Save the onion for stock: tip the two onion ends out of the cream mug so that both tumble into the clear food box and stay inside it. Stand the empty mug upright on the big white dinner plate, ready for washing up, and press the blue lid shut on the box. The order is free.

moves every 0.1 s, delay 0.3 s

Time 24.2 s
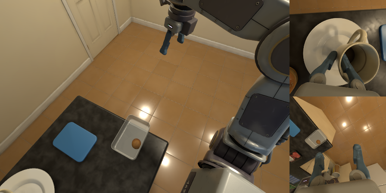C560 R521575340495600500573503569072e550529286 L364654213480588542579489560004e425592165

L499512501
L498515501
L498517501
L499517500
L499514500
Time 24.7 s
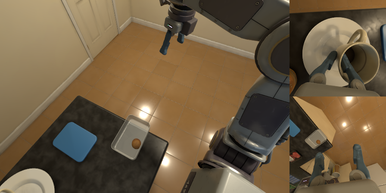C560 R521575340495600500573503569072e550529286 L364656213480588542579489560004e425593166

L500511500
L499507500
L500507500500500499534
hold
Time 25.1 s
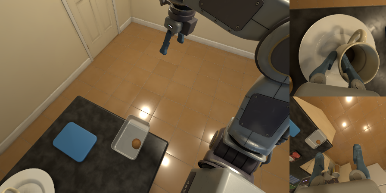C560 R521575340495600500573503569072e550529286 L363662213480588542579489560004e425596168

hold
hold
hold
hold
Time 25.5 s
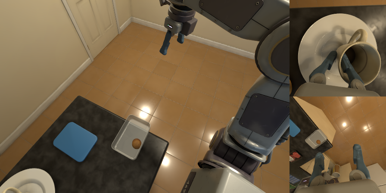C560 R520576340495600500573503569072e550530286 L363664213481589542579488560008e425597169

hold
hold
hold
hold
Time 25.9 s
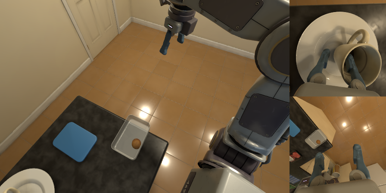C560 R521575340495600500573503569072e550529286 L363664213481589542579488560038e425597169

R495503498500500501500 L500497499
R489508496501499502496e508504510 L500493498
R479515492501499503500e515508521 L501487497
R470521488502498505495e521512528 L502480496
R460527483502497506500e523514528 L503474494
R453531480503497508500e520515525 L504470493
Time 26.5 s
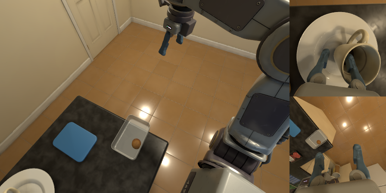C560 R519576339495600500573504569072e551530287 L363663213481589542579488560040e425597169

R448533478503497509500 L505467495500499500500
R446534477503497510496 L506467500
R445535477503496511500e495522529 L510469509501497501500
R446536477503496511500e488523529 L514473518502495501503
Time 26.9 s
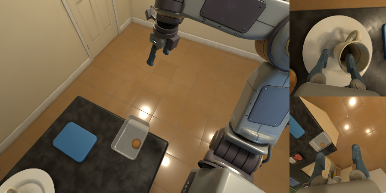C560 R507585335489599502570506571067e557534296 L364656211481589542579488560040e425593164

R446536477503497510500e482521524 L518479528503494501500
R446536477503497510496 L521486536504493501504
R446536477503496510500 L523494541504492501500
R446536477503496510500 L525501544505491501500e498511507
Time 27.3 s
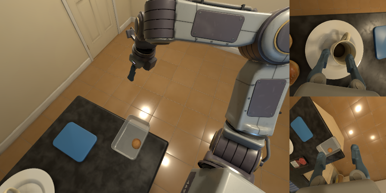C560 R489597327479598506567510574063e556540304 L367645213478588542577489563040e426589159

R446537477503496510500 L526505545505491501500
R446537477503496510497 L526506546505491501500
R446537477503496510500 L526506545505490501500
R446537477503496510500 L526506546505490501504
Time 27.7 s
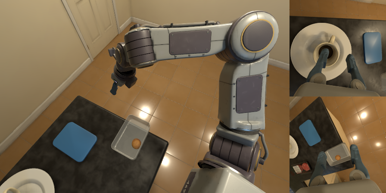C560 R472609320469595509563514577059e546545309 L374642226473586544571487569044e426589159

R446537477503497510500 L526507545504491501500
R447537477503497510496 L526507545504491502505
R446537476503496510500 L526507545504491502500
R447537476503496509500 L526507545505491502500
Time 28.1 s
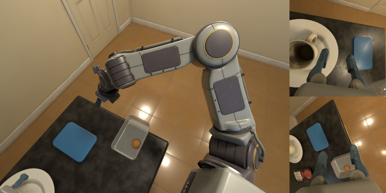C560 R454620313459591511558517580056e532551309 L383644241467583545563484576044e425593165

R446537476503496509500e457538486 L526507545505491501500
R447537477503496510500e460545487 L525509543504491501500
R450538478503496509500e465553488 L521513538503492501500
R455540480503497508500e469555485 L518519531503493501500
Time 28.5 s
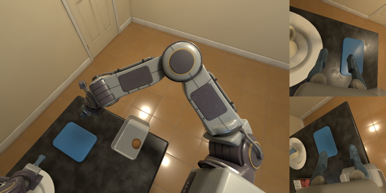C560 R436633305449585512553520582052e517559305 L391646256461580545555482581049e425595176

R464544483502497507500e475554485 L512527520
R474547488502498505500e481550485 L507532512502497501500
R485547493e488541488 L504535505
R493544496501499502500 L502533502
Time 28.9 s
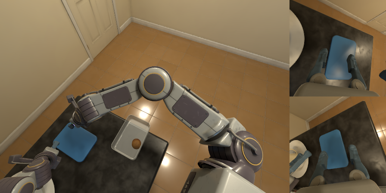C560 R419645298441580512548522585052e504576300 L399651270456578544547479586049e428598189

R498535498 L500527500
R499526498 L500519499
R500515499 L500510500
R500507499
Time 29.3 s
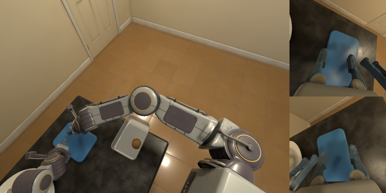C560 R412660295438577512546523586052e499590296 L401662273454577544545478587049e430604192

hold
hold
hold
hold
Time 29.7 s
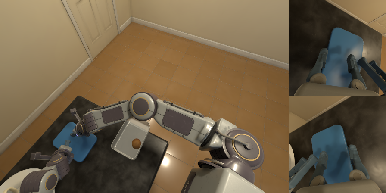C560 R412666295437577512545523586052e498595295 L401666273454577544545478586049e430606192

R499503500 L499503500
R499506500 L499506500
R499511500 L499511500
R500514500 L499514500
R500516500 L499515499
R500514499 L500515499
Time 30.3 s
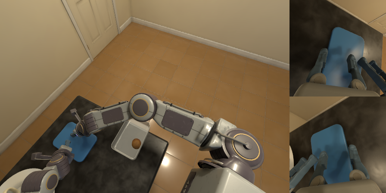C560 R412668295437577512545523586052e498595294 L400668273454577544545477586049e430606192

R500512499 L500512499
R500508500 L500508500
R500505501
hold
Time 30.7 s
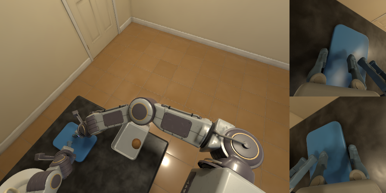C560 R412672295437577512545523586052e498599293 L400672273454577544545478586049e431609193

L500501500
R500500500500500500480 L500501500500500500483
hold
hold
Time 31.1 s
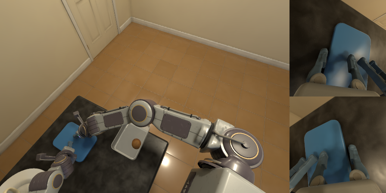C560 R412674295437577512545523586052e498601292 L400674273454577544545478586049e431609193

hold
hold
R499500498500500500495
hold
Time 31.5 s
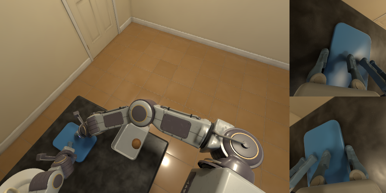C560 R412674295437577513545523586035e498601292 L400674272453577544545478587042e432610193

L502500502
R499500497500499500507 L502499502500501500492
R499497497 L502497502
R499493497 L502493502
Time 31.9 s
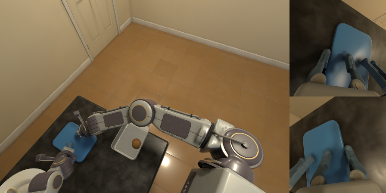C560 R412674296437577513545522586033e498601292 L400674272453577544545477587037e431610193

R499485497 L502485503500500500504
R498476496 L502476503
R498464497 L502465503
R498456496 L501456503499501500500
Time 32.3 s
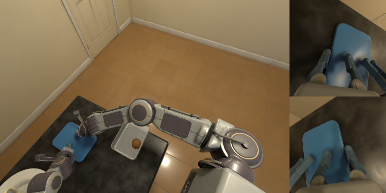C560 R412674296437577513545522586033e498600292 L400673272454577544545477586035e431609192

R497453494500501500500 L500453502499502500500
R496455492500503500500 L497456500499504500500e495482496
R495465486500506500500 L494466496499507500500
R493475482500509500500 L490476493499510500500
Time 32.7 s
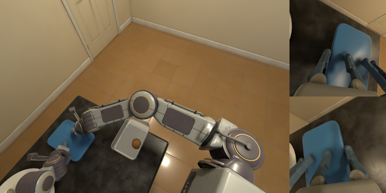C560 R412662296437577514545522586033e499593295 L400662272453577544545478587034e430605191

R491486476500511500500e487502476 L486487489500513501500
R490493473500513500500e484511470 L483495487500515501500
R490499470499515500500e484516463 L482500486500516500500
R489500470499516500500e484518454 L482501486500516500500
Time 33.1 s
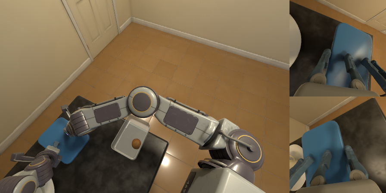C560 R411651293439577518551521584033e498585294 L398651270456578545550479584034e428599188

R488500469499515501500e484517449 L483501487501516500500
R487498468499514502500e489521448 L484501488501516500500
R489500469499513502500e494527462 L486502489501515500500
R492503472499512501500e500532478 L489502492500514500500
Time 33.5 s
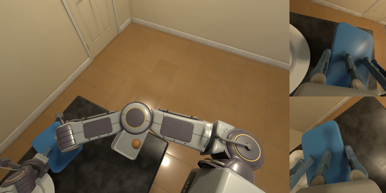C560 R407650285444577530566520573033e493590283 L390650264466578553565480573034e426598181

R496507479499511499500e504536491 L493502496501512500500
R497505485499509499500e506535496 L496501499501509500500
R499503491498507499500e505526497 L499500501
Re504517499 L502500502501504499508
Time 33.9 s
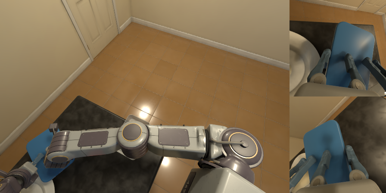C560 R404650276447576538575521563035e490598270 L384651259474578557576480562035e425597177

L503500503
hold
hold
hold
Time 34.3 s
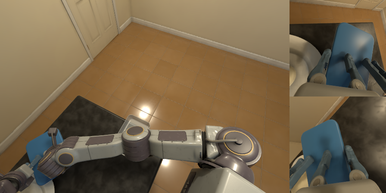C560 R404651274452577541580520556033e492607269 L383651258477578559579480558033e425597177

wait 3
B499501498
B498503495
B498504492
B497505490
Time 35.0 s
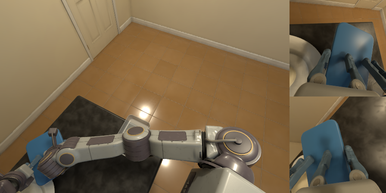C560 R404651274452577541580520556033e492608269 L383651258477578559580480557035e425597177

B496506488
B496507486
B496507485
B496507484
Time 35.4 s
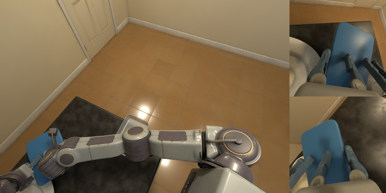C560 R404651274452577541580520556033e492608269 L383651258477578559580480557035e425597177

B495508484
B495508483
B495508484
B495507484
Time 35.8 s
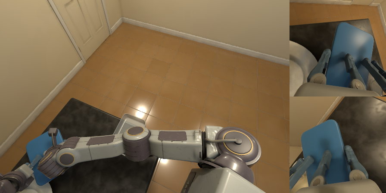C560 R404651274452577541580520556033e492608269 L383651258477578559580480557035e426597176

B496507486
B496506487
B497505489
B497504491
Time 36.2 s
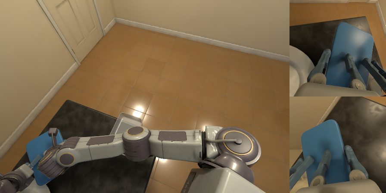C560 R404651274452577541580520556033e492608269 L383651258477578559580480557035e426597177

B498503494
B499502496
hold
B500501498
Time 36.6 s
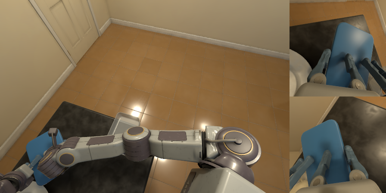C560 R404651274452577541580520556033e492608269 L383651258477578559580480557035e425597177

B499502496
B498503493
B497504491
B496506489
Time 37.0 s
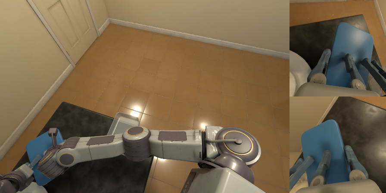C560 R404651274452577541580520556033e492608269 L383651258477578559580480557035e425597177

B496507487
B496507485
B495507484
B495508484
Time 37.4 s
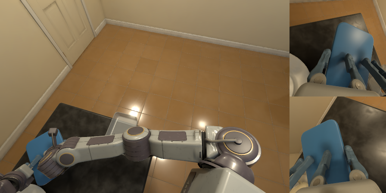C560 R404651274452577541580520556033e492608269 L383651258477578559580480557035e426597177

B495508484
B495508484
B495507484
B496507485
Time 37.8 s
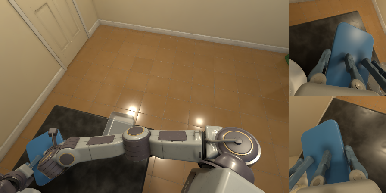C560 R404651274452577541580520556033e492608269 L383651258477578559580480557035e426597177

B497506487
B497505489
B497504491
B498503494
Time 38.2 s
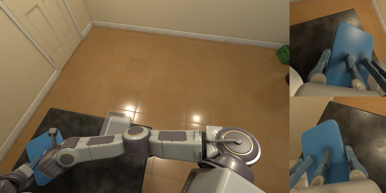C560 R404651274452577541580520556033e492608269 L383651258477578559580480557035e426597177

B499502496
hold
B499501498
B499502496
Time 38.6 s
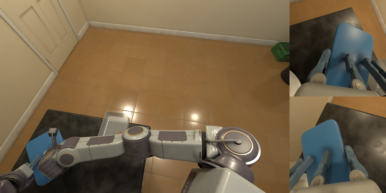C560 R404651274452577541580520556033e492608269 L383651258477578559580480557035e425597177

B498503493
B497505491
B496506489
B496506487
